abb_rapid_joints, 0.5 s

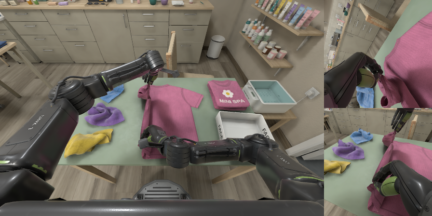R joints 43 25 -86 131 3 -79 108, 319 78 66, 0 57 -82, 100 2 2, 0, tips 15 46 121, 23 57 125, 4 57 124, -12 53 122, -27 54 109. L joints 77 12 -79 70 38 -83 44, 626 66 124, 0 33 -94, -99 13 5, 0, tips 16 -51 119, 22 -56 124, 4 -57 124, -12 -53 121, -28 -55 109. Torso joints 418. Base. Head 0 52. Camera 99 0 580, 61 0 -79, 0 -100 0
T_ROB_R: MoveAbsJ [42.6,24.6,-85.6,130.9,3.2,-78.6,107.8], vmax, fine, tool0;
T_ROB_R: g_MoveTo 0.0;
T_ROB_R: Set_thumb [15.3,46.2,121.4];
T_ROB_R: Set_index [22.7,57.0,125.2];
T_ROB_R: Set_middle [4.3,57.0,124.2];
T_ROB_R: Set_ring [-12.3,52.6,121.9];
T_ROB_R: Set_little [-27.3,54.0,109.5];
T_ROB_L: MoveAbsJ [77.0,11.7,-79.5,70.5,37.9,-82.7,44.2], vmax, fine, tool0;
T_ROB_L: g_MoveTo 0.0;
T_ROB_L: Set_thumb [15.6,-51.1,119.0];
T_ROB_L: Set_index [22.4,-55.8,124.3];
T_ROB_L: Set_middle [4.1,-57.0,124.4];
T_ROB_L: Set_ring [-12.4,-52.9,121.4];
T_ROB_L: Set_little [-27.7,-55.1,109.2];
Set_torso [417.9];
Set_base [0.0,0.0,0.0];
Set_head [-0.1,51.9];

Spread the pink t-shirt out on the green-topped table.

T_ROB_R: MoveAbsJ [39.5,31.8,-85.4,131.9,-0.4,-68.3,112.0], vmax, fine, tool0;
T_ROB_R: Set_thumb [18.7,69.5,108.5];
T_ROB_R: Set_index [20.0,39.0,117.2];
T_ROB_R: Set_middle [4.7,50.7,120.9];
T_ROB_R: Set_ring [-12.3,53.2,121.8];
T_ROB_R: Set_little [-27.2,53.9,109.5];
T_ROB_L: MoveAbsJ [76.7,4.3,-81.4,62.5,36.9,-80.8,40.9], vmax, fine, tool0;
T_ROB_L: Set_thumb [18.5,-68.1,109.2];
T_ROB_L: Set_index [20.3,-41.6,118.2];
T_ROB_L: Set_middle [4.7,-49.6,121.0];
T_ROB_L: Set_ring [-12.5,-52.9,121.4];
T_ROB_L: Set_little [-27.6,-55.0,109.2];
Set_base [-0.1,-0.1,0.0];
